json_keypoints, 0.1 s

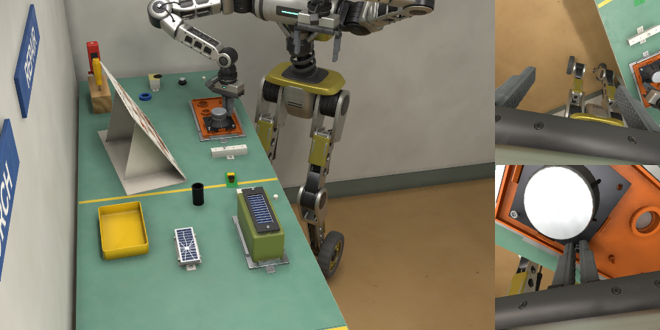R 238 -178 42, 1 2 -100, -8 -100 -2, 8. L 356 191 386, 0 0 -100, 0 -100 0, 110. Base. Camera 1948 805 1090, -74 -39 -54, -47 88 1
{"right": {"points": [236.6, -180.1, 161.8, 239.2, -164.0, 42.1, 237.1, -191.8, 41.5]}, "left": {"points": [355.7, 190.8, 505.7, 355.8, 125.6, 385.8, 355.5, 255.6, 385.7]}, "base": [0.0, 0.0, 0.000]}

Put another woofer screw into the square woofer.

{"right": {"points": [236.5, -179.5, 158.6, 238.6, -167.3, 38.8, 237.1, -187.3, 38.4]}, "left": {"points": [355.8, 190.8, 505.7, 355.9, 125.7, 385.8, 355.6, 255.7, 385.6]}}
